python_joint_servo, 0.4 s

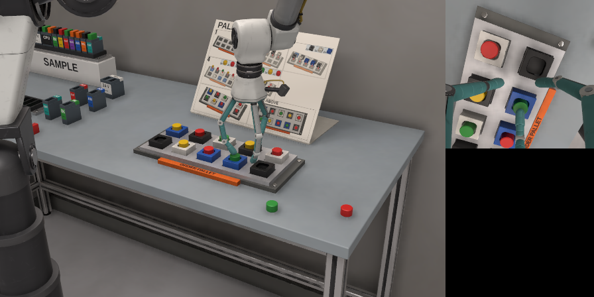R joints -8 110 -41 108 -81 37 55, 277 -506 57, 1 1 -100, -67 74 0, 56, tips 0 -35 199, 30 17 200, -29 17 197. Torso joints 454. Base. Camera -913 -324 675, 89 -9 -45, -11 -99 -2
arm.servo_j([-0.146, 1.916, -0.722, 1.891, -1.409, 0.640, 0.967])
arm.gripper.move(0.056)
arm.move_thumb(0.000, -0.035, 0.199)
arm.move_index(0.030, 0.017, 0.200)
arm.move_middle(-0.029, 0.017, 0.197)
torso.move(0.454)
base.move(0.000, 0.000, 0.000)

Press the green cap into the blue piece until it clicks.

arm.servo_j([-0.097, 1.982, -0.823, 1.921, -1.369, 0.594, 0.924])
arm.gripper.move(0.060)
arm.move_index(0.030, 0.018, 0.200)
arm.move_middle(-0.034, 0.019, 0.202)
